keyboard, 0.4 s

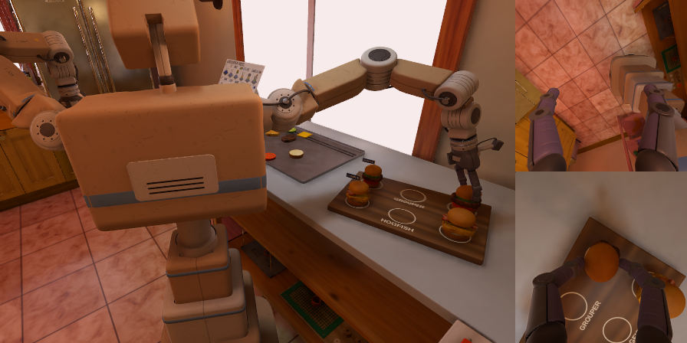R 578 483 702, 33 94 -5, -16 0 -99, 49, tips 0 -32 146, 0 33 147. L -632 362 968, 0 100 0, 99 0 13, 126, tips 0 75 146, 0 -74 147. Base. Camera 572, -3 49 87, 100 5 0

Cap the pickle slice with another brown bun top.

R> a1 r15 w1 z13 thumb 0 -12 1 index 0 13 1
